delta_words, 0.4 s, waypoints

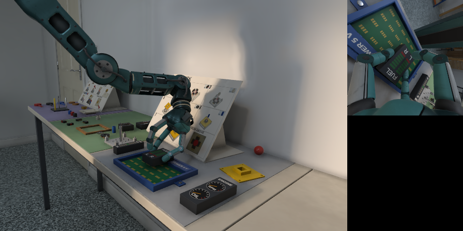R -47 270 694, -55 70 -45, -82 -36 45, 52, tips 0 -37 153, 23 13 150, -35 20 152. Base. Camera 1122, 1 22 98, 100 -3 0

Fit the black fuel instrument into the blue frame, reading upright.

R right 1 down 7 tipaway 0 close 15t500509498i500500500m515496496 B500500500
